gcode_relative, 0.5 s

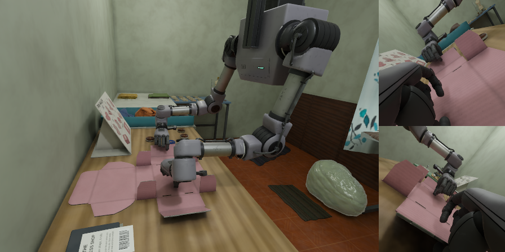R 390 -216 800, 6 49 -87, 10 86 50, 19, tips 16 23 108, 23 70 109, 5 44 74, -11 40 66, -27 38 60. L 399 30 796, 1 -39 -92, -4 92 -39, 20, tips 15 -23 108, 23 -71 110, 5 -44 75, -11 -40 66, -27 -38 60. Base. Camera 564 726 1256, -29 -91 -31, -96 28 6

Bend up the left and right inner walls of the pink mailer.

T1 G91 G1 X1.9 Y32.2 Z25.4 A-3.8 B0.3 C0.0 S19.4
T2 G91 G1 X0.5 Y-1.5 Z-7.0 A0.0 B0.0 C0.0 S20.4
T2 M100 (thumb) -0.3 1.0 0.6
